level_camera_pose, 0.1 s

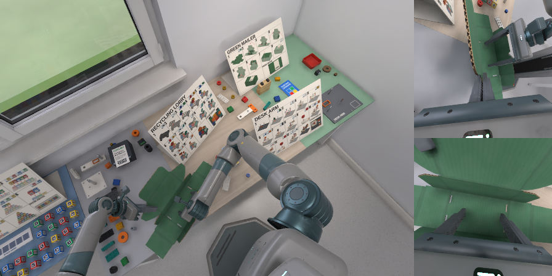R -200 1171 167, -34 91 23, 54 -1 84, 102. L -338 1064 129, 53 85 8, 75 -42 -51, 2. Base. Camera 1197, -7 91 41, 100 8 0
R450793292466591523554499584102 L415766282553585508575458449002 B500500500

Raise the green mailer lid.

R455779296470595511521496598105 L416768283552585510576460449000
